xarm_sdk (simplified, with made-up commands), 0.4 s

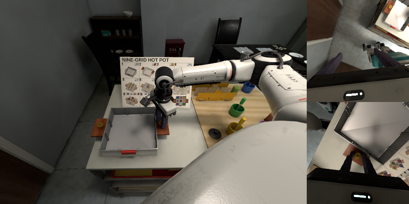R 408 -277 80, 0 -1 -100, 100 -9 0, 36. L 302 322 496, 0 0 -100, 0 -100 0, 128. Base. Head -34 45. Camera 137 -46 574, 59 -40 -70, -57 -82 0
right.set_servo_cartesian([408.4, -276.9, 80.2, 179.7, 0.3, 84.7])
right.set_gripper_position(239)
left.set_servo_cartesian([301.5, 322.1, 496.4, 180.0, 0.0, 0.1])
left.set_gripper_position(850)
base.move(0.0, 0.0, 0.0)
head.move(-34.5, 44.7)

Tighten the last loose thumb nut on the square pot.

right.set_servo_cartesian([408.8, -276.8, 81.1, 180.2, 0.3, 135.3])
left.set_servo_cartesian([301.5, 322.0, 496.4, 180.0, 0.0, 0.1])
head.move(-34.4, 44.7)
